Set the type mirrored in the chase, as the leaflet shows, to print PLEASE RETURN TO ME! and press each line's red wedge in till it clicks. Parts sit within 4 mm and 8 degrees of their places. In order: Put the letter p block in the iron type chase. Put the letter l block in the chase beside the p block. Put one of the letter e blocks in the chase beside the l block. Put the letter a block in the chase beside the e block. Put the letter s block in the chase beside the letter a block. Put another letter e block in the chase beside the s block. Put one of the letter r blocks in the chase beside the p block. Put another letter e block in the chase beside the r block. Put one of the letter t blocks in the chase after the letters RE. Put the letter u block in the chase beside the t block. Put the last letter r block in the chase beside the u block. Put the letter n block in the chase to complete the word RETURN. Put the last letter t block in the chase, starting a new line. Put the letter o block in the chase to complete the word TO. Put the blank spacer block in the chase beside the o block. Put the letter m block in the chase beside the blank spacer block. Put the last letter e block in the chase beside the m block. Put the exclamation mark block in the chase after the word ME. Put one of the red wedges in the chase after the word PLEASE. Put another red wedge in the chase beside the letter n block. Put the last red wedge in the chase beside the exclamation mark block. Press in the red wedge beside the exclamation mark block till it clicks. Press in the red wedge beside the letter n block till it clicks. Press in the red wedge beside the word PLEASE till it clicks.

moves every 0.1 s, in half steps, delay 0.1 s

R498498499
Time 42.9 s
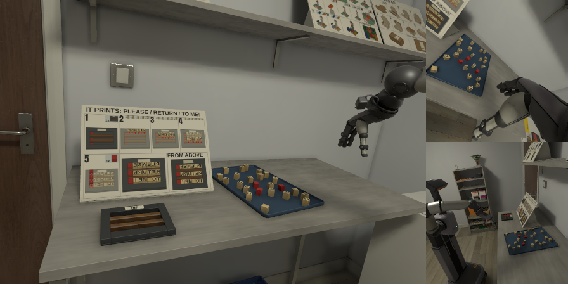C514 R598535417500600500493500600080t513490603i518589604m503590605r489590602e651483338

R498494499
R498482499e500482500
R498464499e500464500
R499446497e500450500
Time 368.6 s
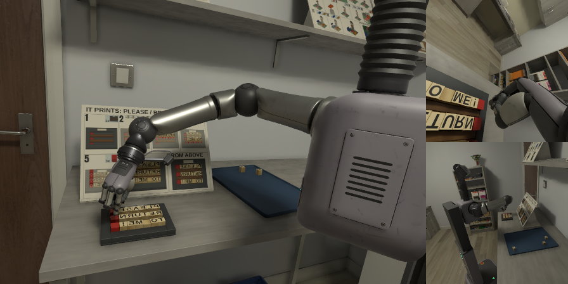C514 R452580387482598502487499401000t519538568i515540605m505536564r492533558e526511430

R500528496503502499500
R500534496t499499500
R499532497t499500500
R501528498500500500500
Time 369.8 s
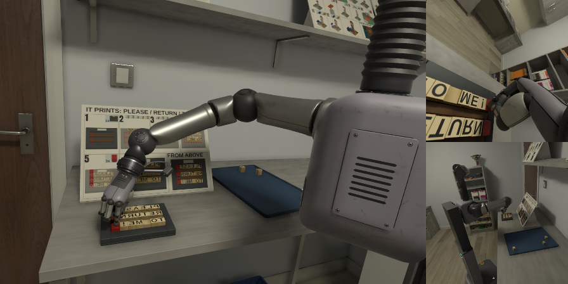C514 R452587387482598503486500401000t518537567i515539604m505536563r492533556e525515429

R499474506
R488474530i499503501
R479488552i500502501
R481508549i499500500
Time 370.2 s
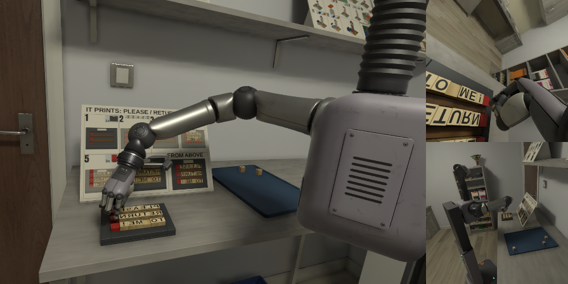C514 R450583392483598503486500401000t518537567i514542605m505536563r492533556e525514430

R488520526i500499500
R496526507
R501526498
R501526498
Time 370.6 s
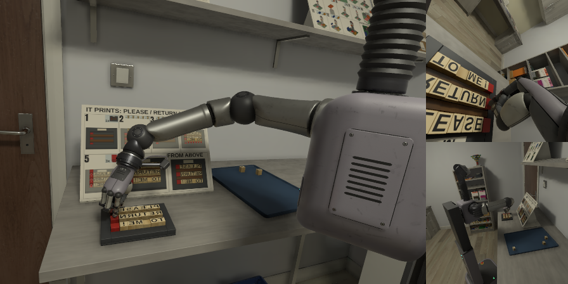C514 R448586395482598502486500401000t518537567i515539604m505536563r492533556e524517429

R502530501
R499528502
R501526503
R500514504
R502500505
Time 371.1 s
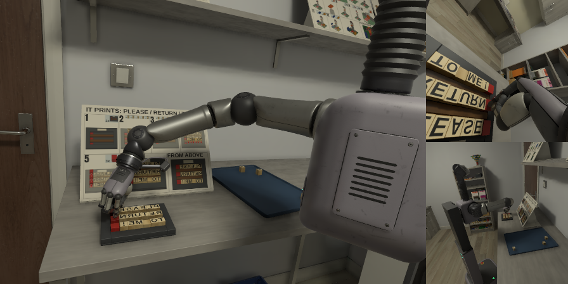C514 R448587395482598502486500401000t518537567i515537604m505536563r492533556e524518428

R500484504i499504501
R499474506i499504501
R489474528i500502501
R481488551i500502501
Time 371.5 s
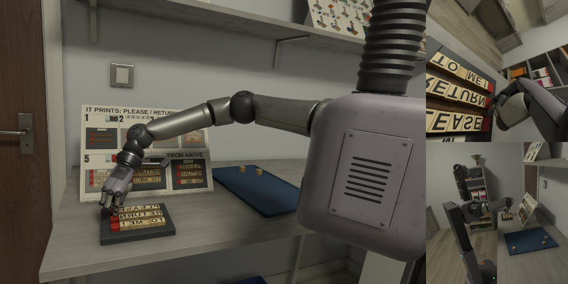C514 R448584396483598503486500401000t518537567i515540604m505536563r492533556e524516429

R481508549i500501500
R488522527i500499500
R496526507
R501526498
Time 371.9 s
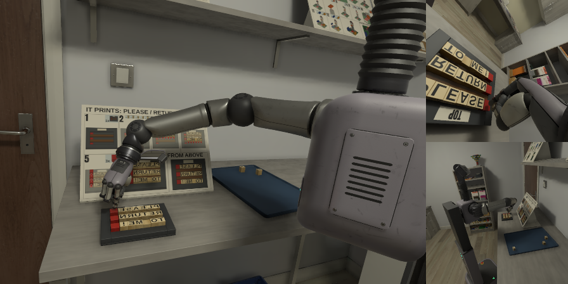C514 R445586404483598502486500401000t518537567i515540604m505536563r492533556e523519427

R502524496
R500530500
R499528502
R500526504i499505502
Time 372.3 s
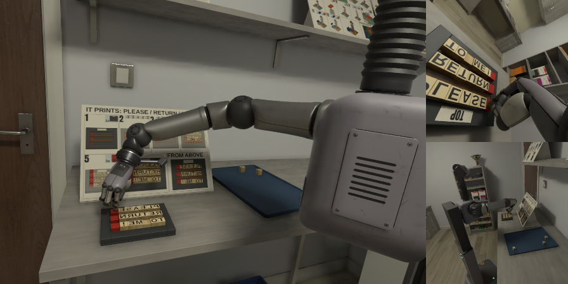C514 R445587403482598502486500401000t518537567i515536603m505536563r492533556e522520426

R500512504i499507502
R500498504
R501484503
R502466496i499505502e508484511
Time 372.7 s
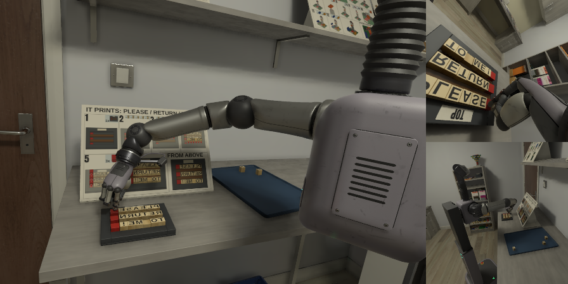C514 R445587404482598503486500401000t518537567i515539604m505536563r492533556e523519427

R506440485
R513422473i500502501
R516420461i500499500
R520432454
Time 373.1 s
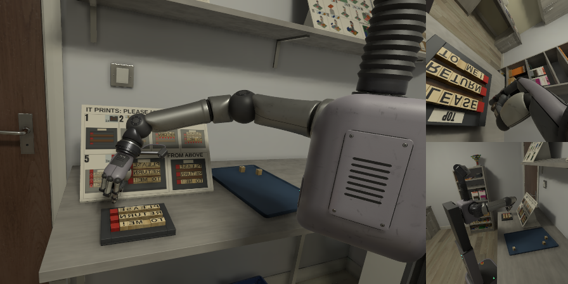C514 R446576401482598503486500401000t518537567i514542605m505536563r492533556e525512429

R515456463
R510478478i500499500
R503492490
hold
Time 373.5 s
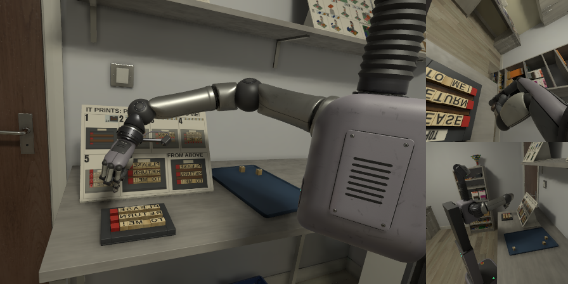C514 R448569396482598503486501401000t518537567i514541605m505536563r492533556e527508430

hold
hold
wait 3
R515480490
R527458483
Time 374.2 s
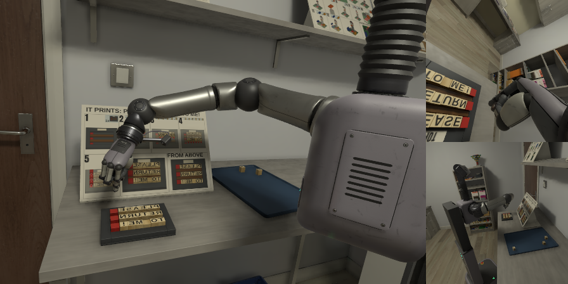C514 R448569395483598503486500401000t518537567i515540604m505536563r492533556e527507430

R544432478
R551422473
R549426477
R538440480
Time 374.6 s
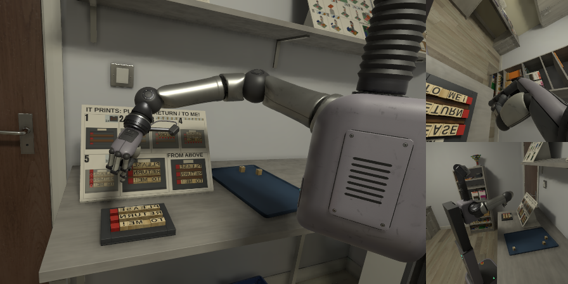C514 R456558392482598503486500401000t518537567i515540604m505536563r492533556e534498434

R523464487
R511484492
hold
hold
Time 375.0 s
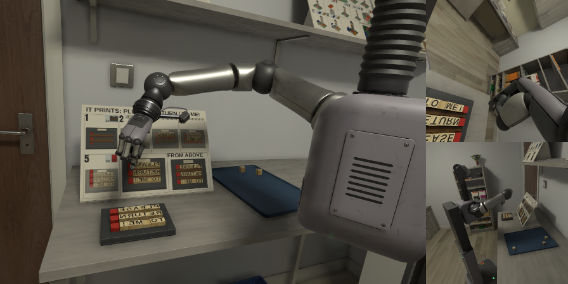C514 R460552390482598503486500401000t518537567i515540604m505536563r492533556e537495434

hold
Rt500500502i500503501
Rt499498515i498515503
Rt497484532i497532503
Rt496464535i498542500
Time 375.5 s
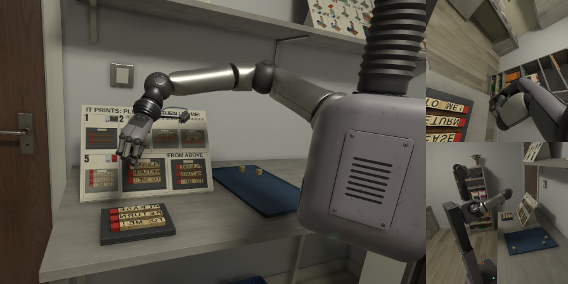C514 R460552390483598503486500401000t517535582i513551607m505536563r492533556e537495434

Rt496456522i500538496
hold
Rt499481498
hold
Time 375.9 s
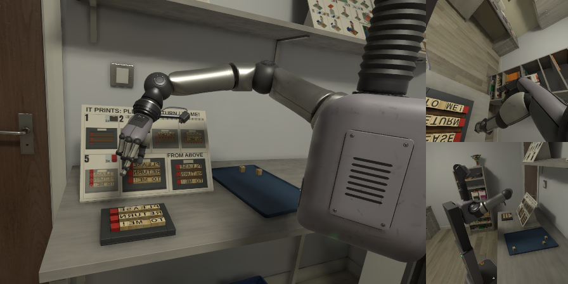C514 R460552390483598503486500401054t513493604i513585605m505536563r492533556e537495434

hold
hold
hold
hold
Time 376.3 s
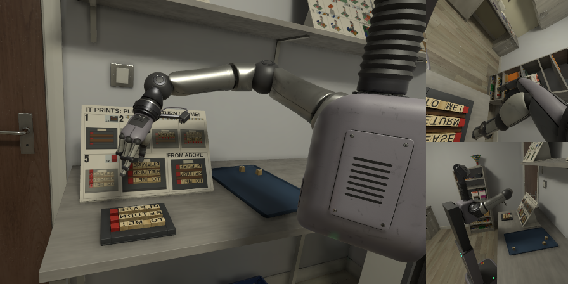C514 R460552390483598503486500401058t513490603i513585605m505536563r492533556e537495434

hold
hold
hold
hold
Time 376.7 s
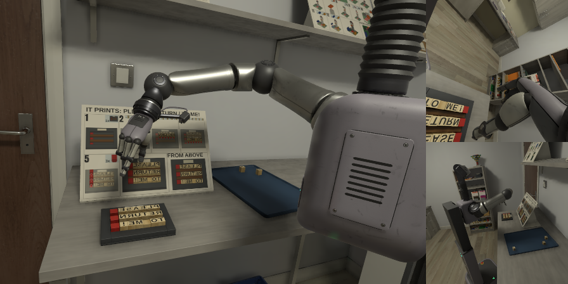C514 R460552390483598503486500401058t513490603i513585605m505536563r492533556e537495434

hold
hold
hold
hold
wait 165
done
